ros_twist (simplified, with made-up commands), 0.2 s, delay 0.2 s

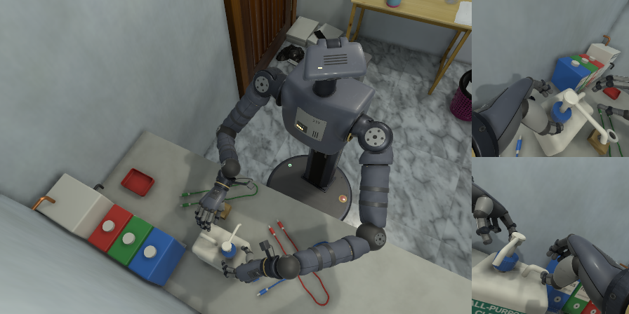R 622 -80 1015, 63 22 -74, 75 5 65, 35, tips 15 22 124, 21 72 125, 4 72 125, -12 73 122, -27 75 109. L 656 57 998, -15 -75 -64, -98 20 0, 68, tips 15 -5 124, 24 -88 126, 7 -88 125, -10 -40 66, -21 -39 60. Base. Camera 750 312 2147, -31 -39 -87, -63 76 -11

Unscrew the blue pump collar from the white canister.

right_twist: {linear: {x: 0.010, y: 0.001, z: -0.014}, angular: {x: -0.16, y: -0.03, z: 0.00}}
right_gripper: {position: 0.036}
right_thumb: {thumb_x: 0.000, thumb_y: 0.000, thumb_z: 0.000}
right_index: {index_x: 0.000, index_y: 0.000, index_z: 0.000}
right_middle: {middle_x: 0.000, middle_y: 0.000, middle_z: 0.000}
right_ring: {ring_x: 0.000, ring_y: 0.000, ring_z: 0.000}
right_little: {little_x: 0.000, little_y: 0.000, little_z: 0.000}
left_twist: {linear: {x: 0.000, y: 0.000, z: 0.000}, angular: {x: 0.00, y: 0.00, z: 0.00}}
left_gripper: {position: 0.068}
left_thumb: {thumb_x: 0.000, thumb_y: 0.000, thumb_z: 0.000}
left_index: {index_x: 0.000, index_y: 0.000, index_z: 0.000}
left_middle: {middle_x: 0.000, middle_y: 0.000, middle_z: 0.000}
left_ring: {ring_x: 0.000, ring_y: 0.000, ring_z: 0.000}
left_little: {little_x: 0.000, little_y: 0.000, little_z: 0.000}
cmd_vel: {linear: {x: 0.000, y: 0.000}, angular: {z: 0.00}}
